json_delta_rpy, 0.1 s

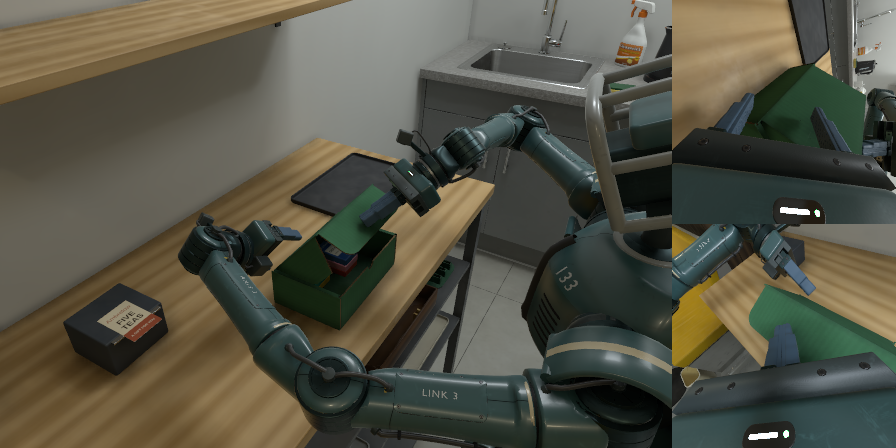R 455 -21 1070, 58 62 -52, 72 -69 -1, 0. L 606 47 990, -8 -84 -53, -56 -40 72, 80. Base. Camera 160 676 1558, 38 -74 -55, -89 -46 0

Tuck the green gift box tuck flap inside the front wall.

{"right": {"position": {"x": 0.8, "y": -1.4, "z": 0.4}, "rotation": {"roll": 1.2, "pitch": -0.9, "yaw": 0.2}, "grip": 0.04}, "left": {"position": {"x": -1.6, "y": -1.8, "z": 0.5}}}
